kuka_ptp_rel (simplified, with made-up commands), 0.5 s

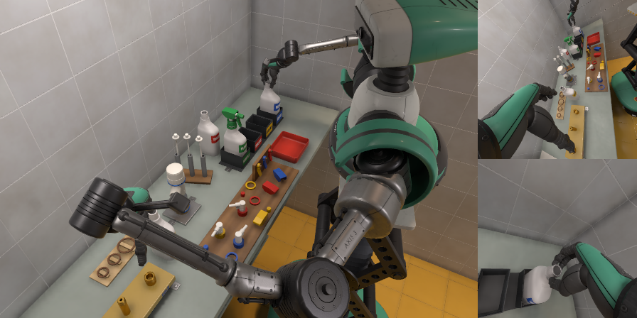R joints 107 106 -122 108 -137 54 -114, 374 -580 1009, 3 -4 -100, 72 -70 5, 21, tips 15 30 124, 24 67 125, 6 64 125, -10 43 56, -22 41 51. L joints 70 71 -37 77 110 -103 -57, 438 422 1259, 0 1 -100, -35 94 0, 96, tips 15 12 123, 21 -106 124, 4 -106 125, -13 -107 122, -28 -104 102. Torso joints 391. Base. Camera 156 784 1823, 19 -72 -67, -97 -24 -2

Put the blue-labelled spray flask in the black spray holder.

R: PTP_REL {A1 0.46, A2 -1.68, A3 6.75, A4 3.99, A5 3.59, A6 8.52, A7 -0.85}
R: GRIP(39.8)
R: SET_thumb({thumb_x -0.1, thumb_y -11.4, thumb_z 0.2})
R: SET_index({index_x 0.0, index_y 9.2, index_z 0.0})
R: SET_middle({middle_x 0.0, middle_y 10.7, middle_z -0.2})
R: SET_ring({ring_x 0.1, ring_y -2.3, ring_z 4.2})
R: SET_little({little_x -0.4, little_y -0.5, little_z 2.5})
L: PTP_REL {A1 0.07, A2 -0.14, A3 -0.05, A4 -0.21, A5 -0.11, A6 -0.05, A7 -0.09}
